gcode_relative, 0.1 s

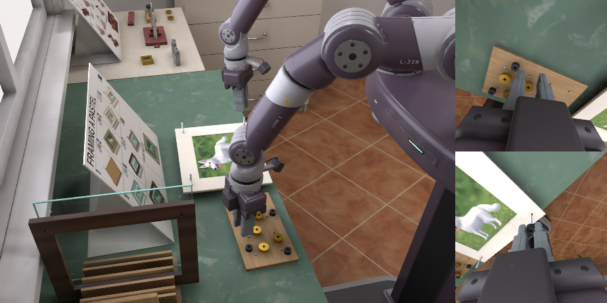R 370 -415 105, -11 8 -99, -59 -80 0, 14. L 468 0 58, 1 -1 -100, 26 -96 1, 23. Base. Camera 650 644 792, -17 -77 -62, -98 21 1

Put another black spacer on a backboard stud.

T1 G91 G1 X0.0 Y0.0 Z0.0 A0.0 B0.0 C0.0 S0.0
T2 G91 G1 X-0.1 Y1.1 Z1.0 A0.0 B0.1 C-1.8 S23.0
